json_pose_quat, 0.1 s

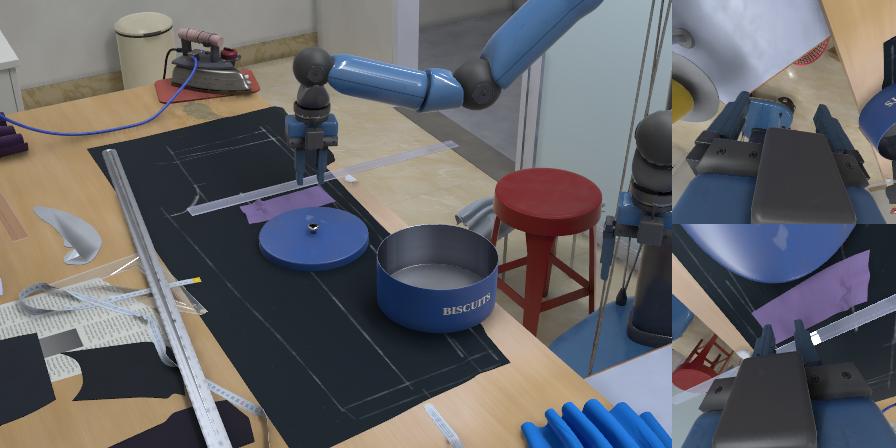R 355 -729 51, 6 -5 -100, 46 -88 7, 30. L 648 -103 127, 0 0 -100, 0 -100 0, 94. Camera 1901 -152 934, -81 -28 -52, -31 95 -3
{"right": {"position": [0.355, -0.729, 0.051], "rotation": [0.031, 0.970, 0.240, 0.022], "gripper": 0.030}, "left": {"position": [0.648, -0.103, 0.127], "rotation": [0.000, -1.000, 0.000, 0.000], "gripper": 0.094}}

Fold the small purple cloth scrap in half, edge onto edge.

{"right": {"position": [0.336, -0.709, 0.047], "rotation": [0.008, 0.931, 0.365, 0.004]}}
